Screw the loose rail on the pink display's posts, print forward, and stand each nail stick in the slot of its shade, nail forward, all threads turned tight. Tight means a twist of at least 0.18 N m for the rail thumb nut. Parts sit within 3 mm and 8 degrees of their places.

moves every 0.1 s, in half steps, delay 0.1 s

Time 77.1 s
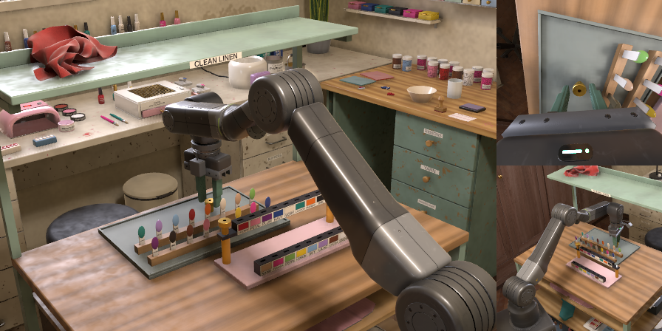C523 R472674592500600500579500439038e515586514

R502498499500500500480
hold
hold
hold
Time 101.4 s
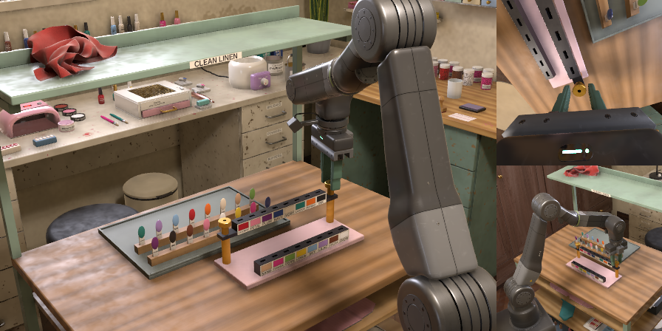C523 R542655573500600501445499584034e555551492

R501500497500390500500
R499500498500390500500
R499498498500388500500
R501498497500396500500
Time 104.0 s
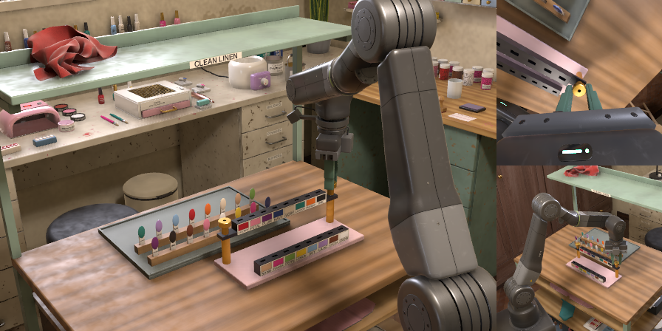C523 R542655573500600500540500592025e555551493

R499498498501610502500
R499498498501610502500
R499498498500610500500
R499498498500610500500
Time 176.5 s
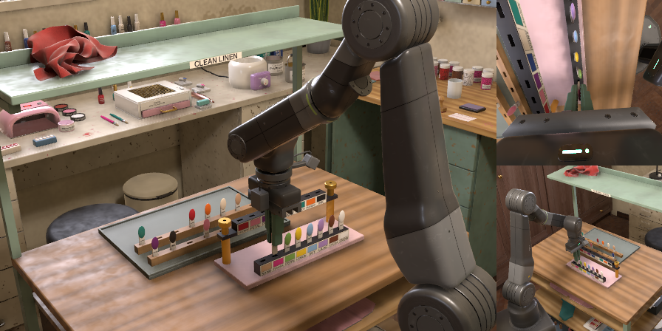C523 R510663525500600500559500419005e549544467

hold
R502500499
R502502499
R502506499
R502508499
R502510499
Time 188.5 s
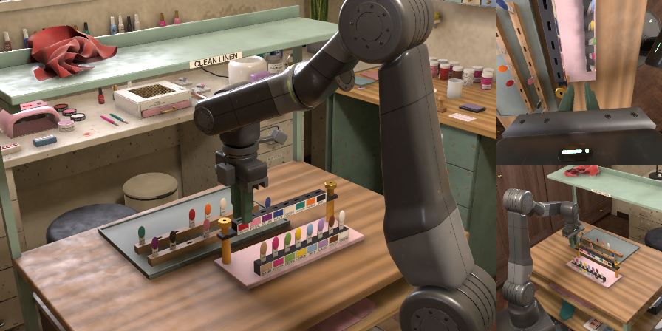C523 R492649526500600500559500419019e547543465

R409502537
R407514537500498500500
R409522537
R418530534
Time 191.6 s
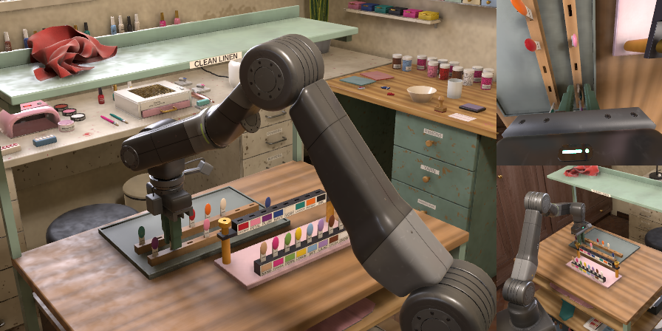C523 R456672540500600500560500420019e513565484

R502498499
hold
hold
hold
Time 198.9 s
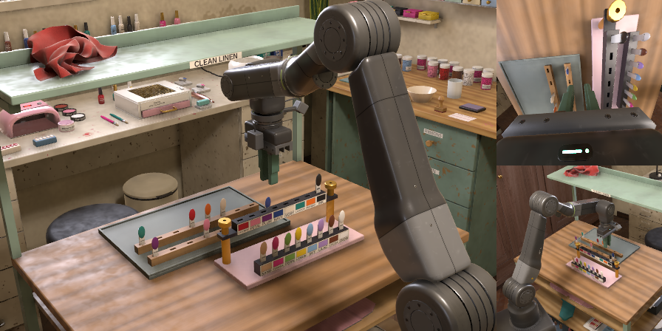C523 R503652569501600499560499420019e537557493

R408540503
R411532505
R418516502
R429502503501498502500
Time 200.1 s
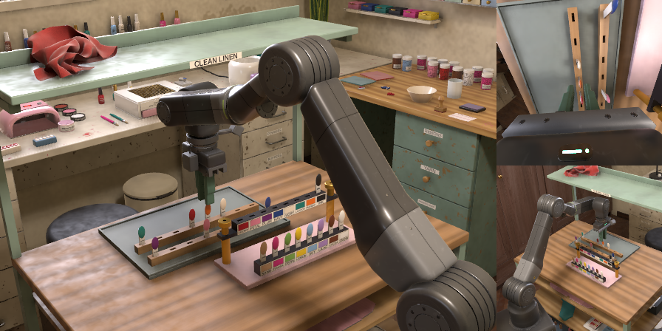C523 R472662571500600500560500420019e520569499

R502498499
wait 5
R504498499
hold
hold
hold
R502510499
R502524499
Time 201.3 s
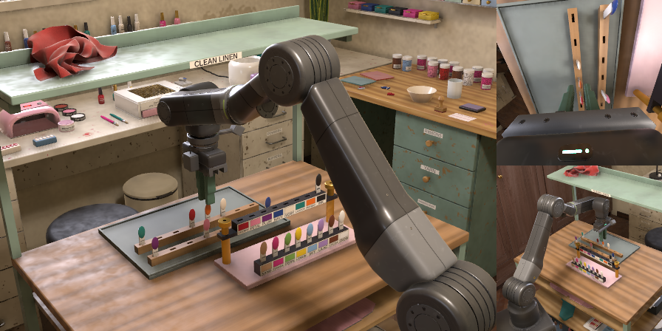C523 R472662571500600500560500420019e520569499

R502536499
R502538499
R504530499
R502518499
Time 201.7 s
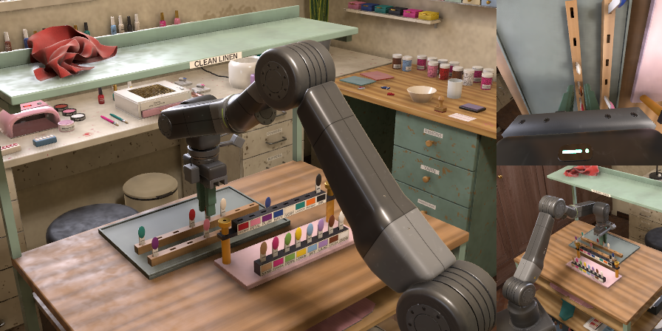C523 R472670571500600500560500420019e519571501

R502508499
hold
hold
R504498499500500500481
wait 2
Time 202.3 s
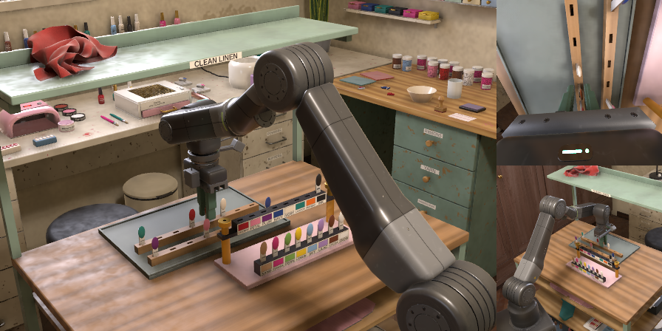C523 R473672571500600500560500420019e518572501

hold
hold
hold
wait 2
R501474497
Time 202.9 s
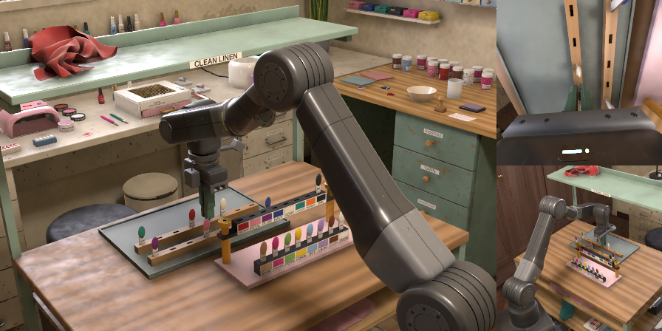C523 R473672571500600500560500420005e518572501

R503450497
R513440494
R525446487
R548450480
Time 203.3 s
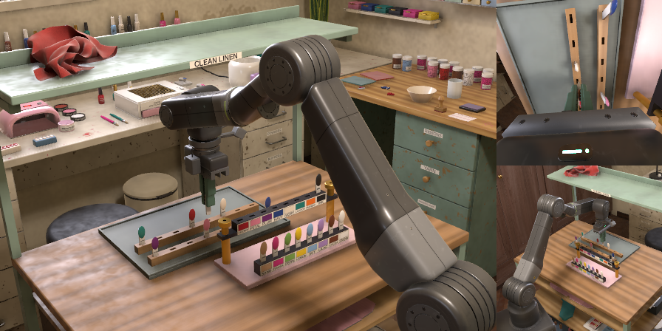C523 R474662570500600500560500420005e520568499

R570454470
R588460468500502500500
R595466470
R602470476
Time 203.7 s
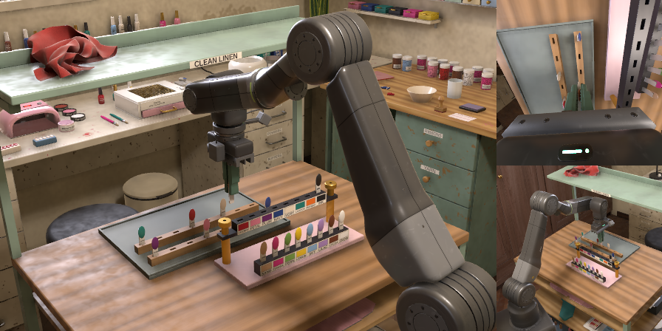C523 R492652564499600500560501420005e535556490

R602472483499500498500
R602476489
R602480495
R596486502
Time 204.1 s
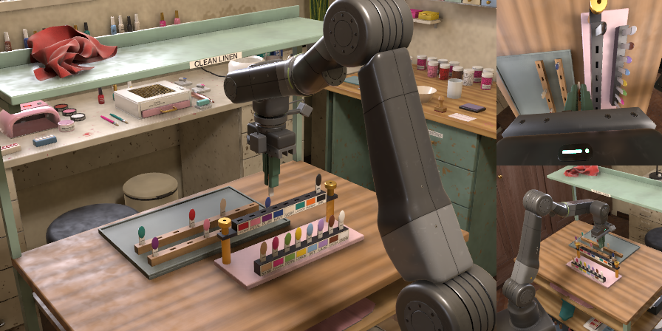C523 R512648561500600500560500420005e544550485

R582490506
R559494506
R537500502
R517506501
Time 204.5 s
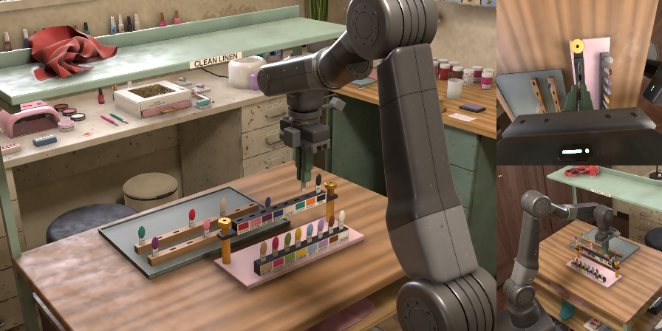C523 R528646562500600500560500420005e552547483

R504510501500502500500
hold
R499504498
hold
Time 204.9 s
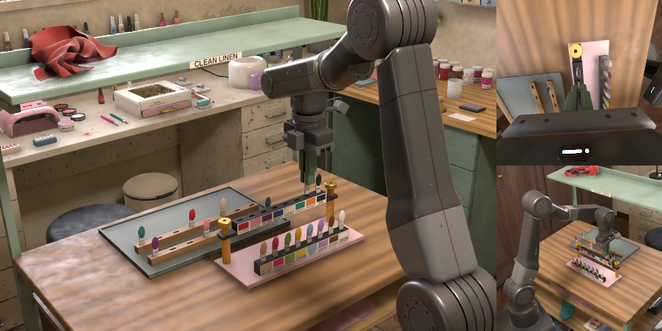C523 R529648563500600500559500419005e552547484

R501500497
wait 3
R502500499
R504502499
R504506499
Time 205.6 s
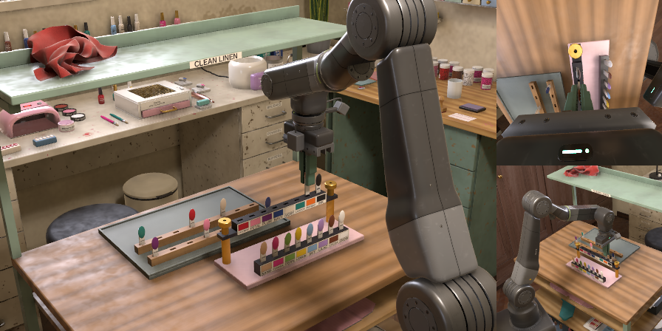C523 R529648563500600500559500419005e552548484

R501508497
R499510498
R501510497
R501510497
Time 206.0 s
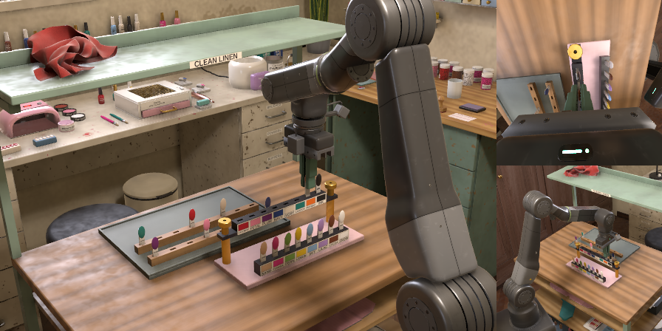C523 R529651563500600500559500419005e552548484

R501510497
R501510497
R502506499
R502502499500500500514
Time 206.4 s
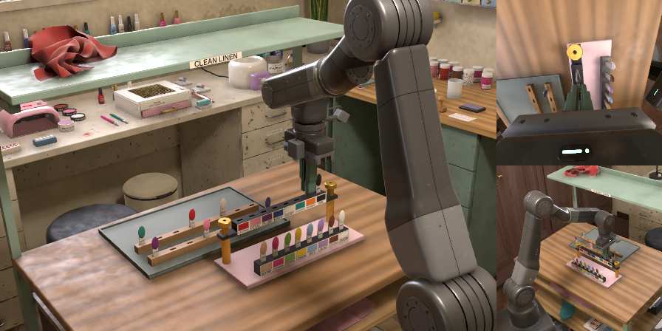C523 R529653563500600500559500419005e552548485

hold
hold
hold
hold
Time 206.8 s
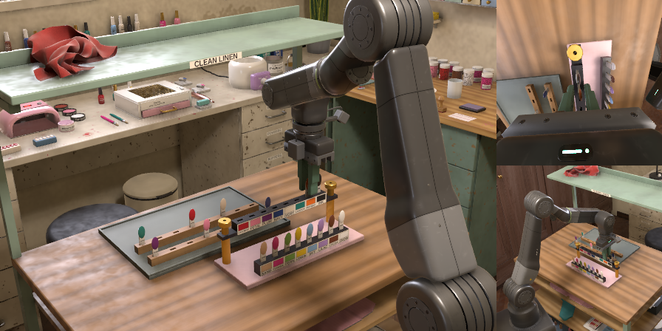C523 R529653563500600500559500419019e551548486

hold
hold
hold
R499500496
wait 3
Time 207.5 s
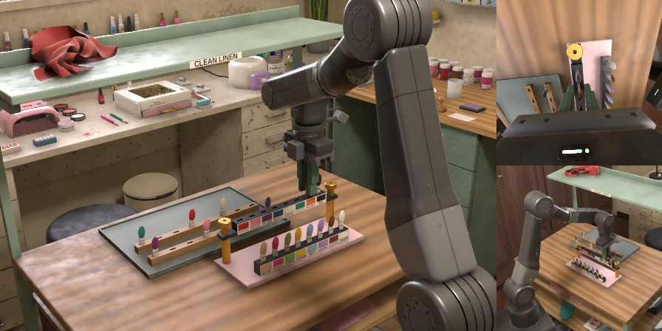C523 R529653563500600500559500419019e551548486

R502472499
R501446497
R499438496
R492448496
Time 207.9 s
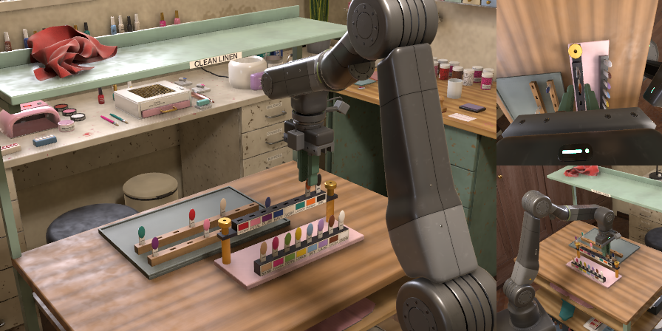C523 R529646563500600500559500419019e553547483

R475470496
R456492489
R432514485
R416530482
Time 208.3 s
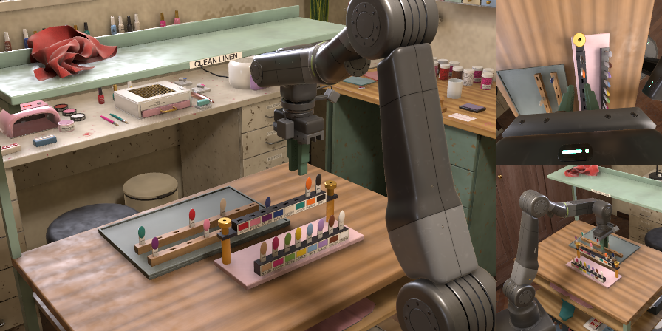C523 R522641561500600500559500419019e552547481

R410544482
R407550481
R407552481500498500500
R407550481
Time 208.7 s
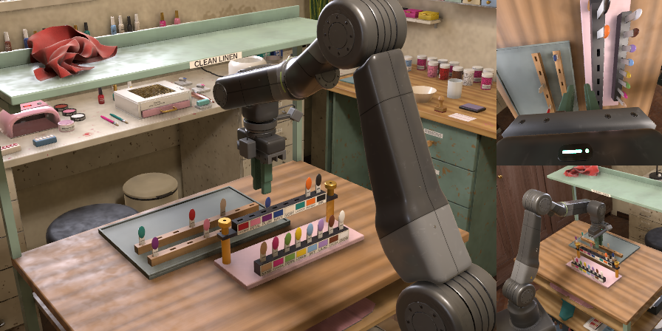C523 R501651558501600500559499419019e542550484

R407544481
R406536479
R406520479
R407506481
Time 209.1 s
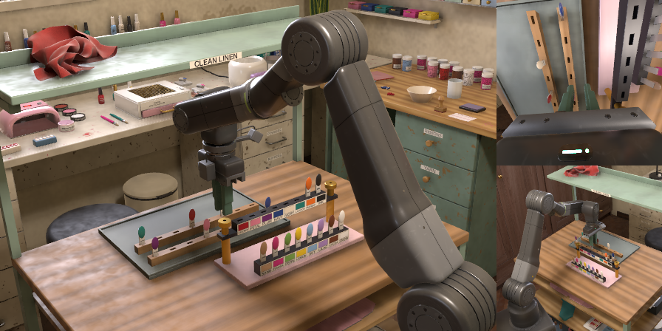C523 R480661554501600500560499420019e529557487

R409498480
R409498480
R407496481501498502500
R410494482
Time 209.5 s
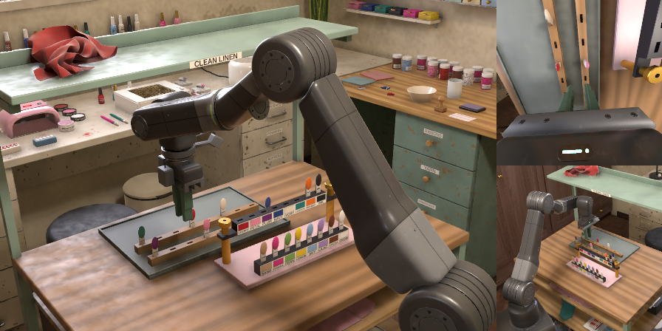C523 R459661549501600500560499420019e518563487

R416494484
R427496484
R449498487
R472500492
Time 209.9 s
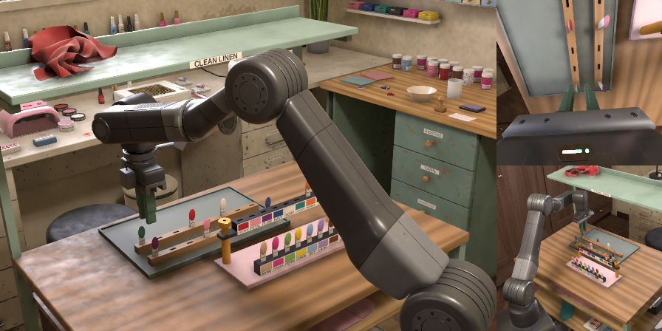C523 R441660546501600500560500420019e507571487

R489504497
R497508499
R502506499
hold
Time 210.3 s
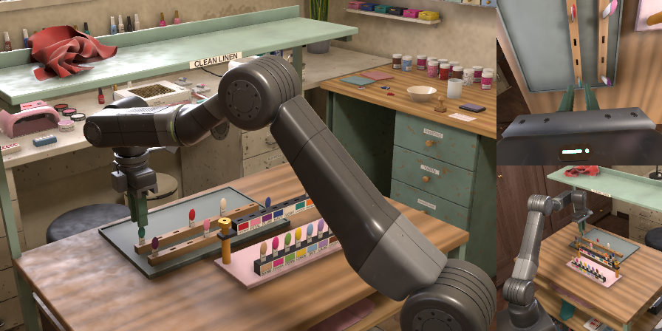C523 R439662546500600500560500420019e504574487

R504500499
hold
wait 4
R504498501
hold
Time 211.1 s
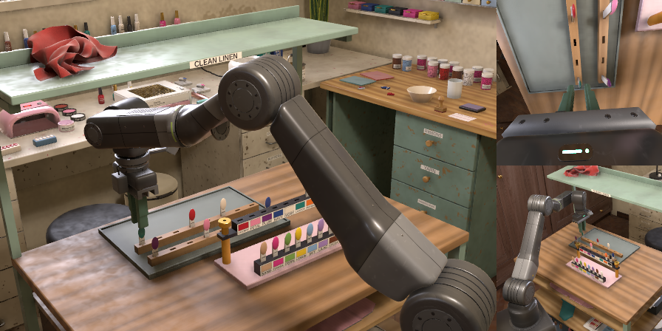C523 R439662546500600500560500420019e504574487

hold
hold
R502508499
R502522499
R502534499
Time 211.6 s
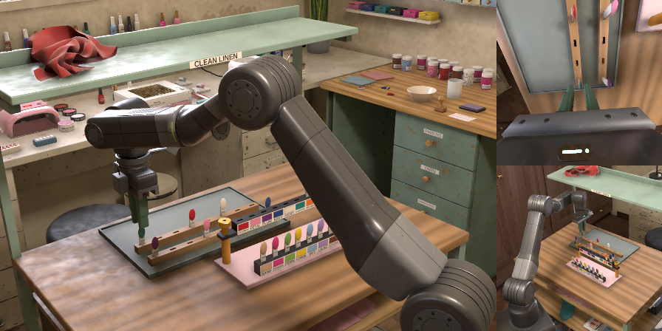C523 R439663546500600500560500420019e504574487

R502536499
R501528497
R501518497
R502508499
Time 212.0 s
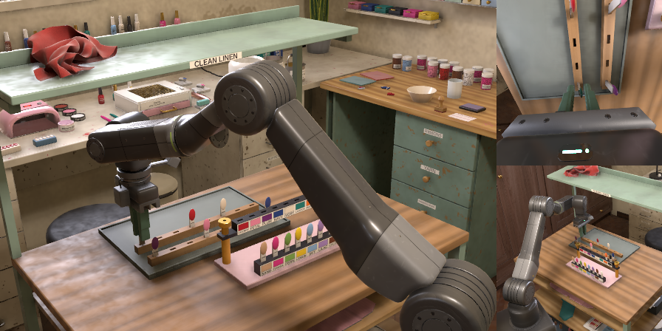C523 R439670546500600500560500420019e503576488

hold
R502498499
R504498499500500500481
hold
R502498499
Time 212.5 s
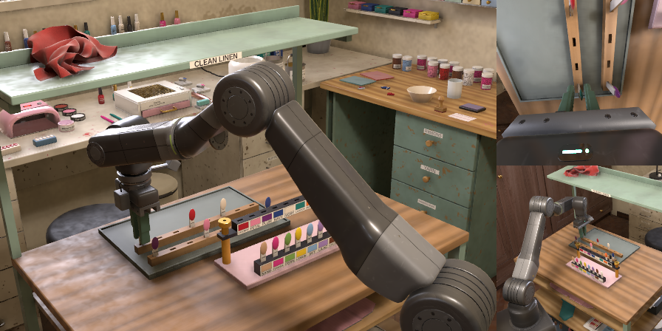C523 R439672546500600500560500420019e502577488

hold
hold
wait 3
R504474499
R504450499
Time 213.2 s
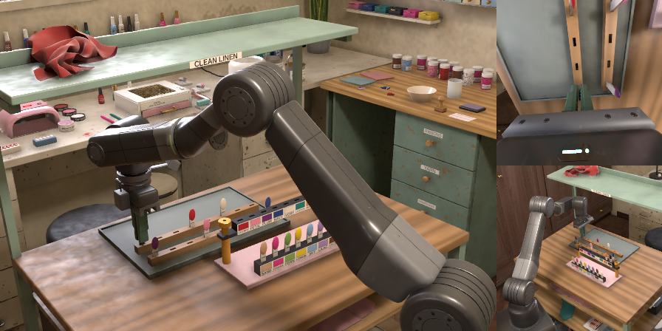C523 R439672546500600500560500420005e502577488

R515442499
R528450503
R555456507
R579460509
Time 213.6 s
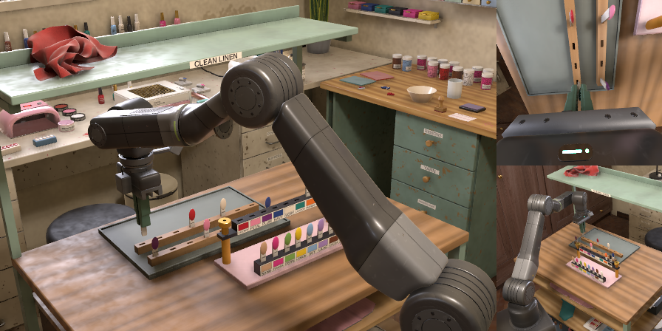C523 R442661546500600500560500420005e506572487

R595466512
R604472516500502500500
R609476516
R610478514
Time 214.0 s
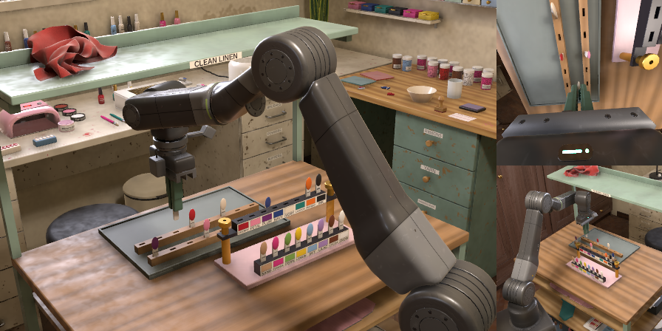C523 R461654549500600500560500420005e519561485

R610480514
R608480514
R608482514
R610484514
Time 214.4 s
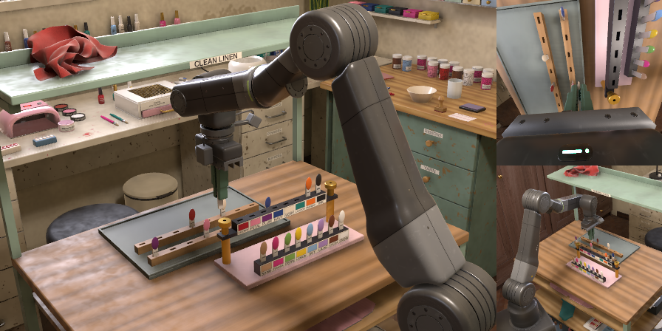C523 R485650553500600500560500420005e534553483

R611484516
R606486515
R597488514
R586492511
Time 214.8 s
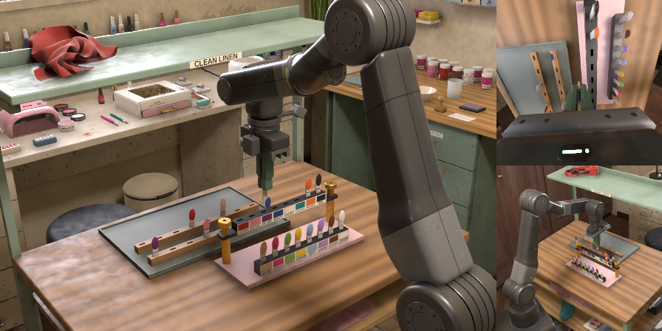C523 R508647556499600500560500420005e546548481

R563496506
R537500504500502500500
R517506501
R506510498
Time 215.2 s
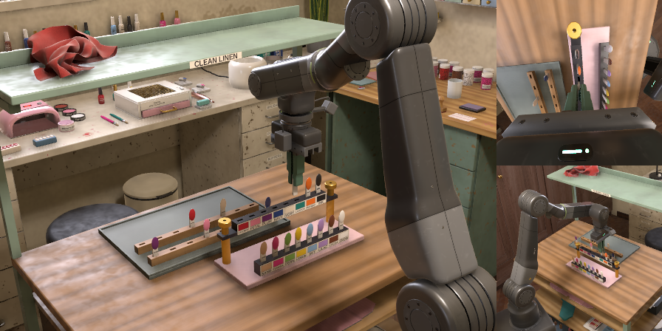C523 R522646558499600500559500419005e551546480

hold
R500502500
hold
hold
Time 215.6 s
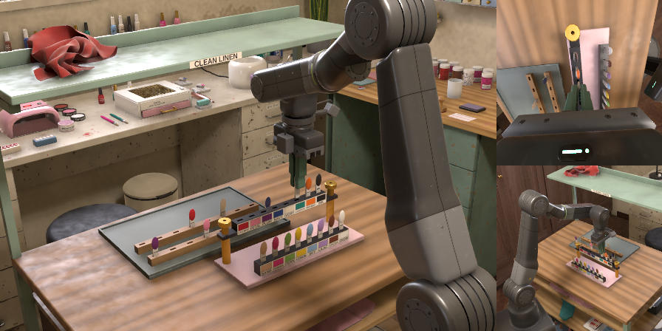C523 R523648558500600500559500419005e551547481

hold
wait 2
R499500496
hold
hold
